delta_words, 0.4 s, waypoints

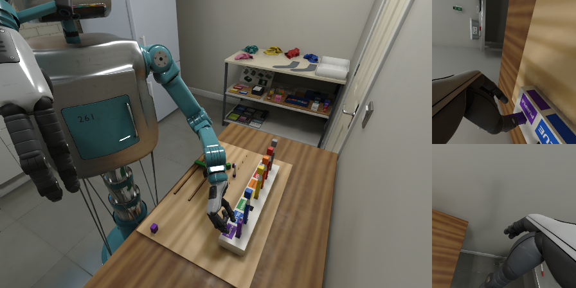R -187 178 206, 0 100 0, 58 0 -82, 96, tips 15 -12 123, 21 106 124, 4 106 125. L 61 638 412, 57 75 -32, 47 3 88, 17, tips 15 -24 124, 16 -70 126, 7 -43 71. Base. Camera 732, 2 61 80, 100 -3 0

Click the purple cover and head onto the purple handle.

R right 0 L left 155 down 4 away 18 tipaway 12 cw 1 tipleft 22 open 1t500500500i500500500m499500503 B500500500
